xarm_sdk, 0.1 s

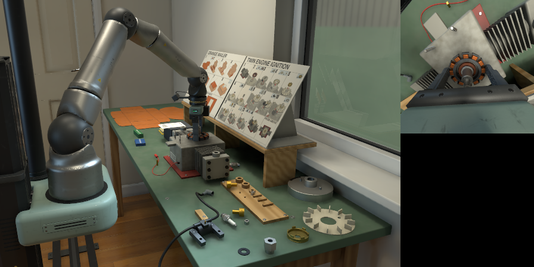R 504 293 124, 0 0 -100, 48 88 0, 87. Base. Camera 42 -991 539, 33 90 -29, 94 -35 0
arm.set_servo_cartesian([504.3, 292.5, 124.2, -179.9, -0.2, 151.4])
arm.set_gripper_position(676)
base.move(0.0, 0.0, 0.0)

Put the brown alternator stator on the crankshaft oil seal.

arm.set_servo_cartesian([504.3, 292.5, 119.7, -179.9, -0.1, 151.4])
arm.set_gripper_position(580)
base.move(0.0, 0.2, 0.0)
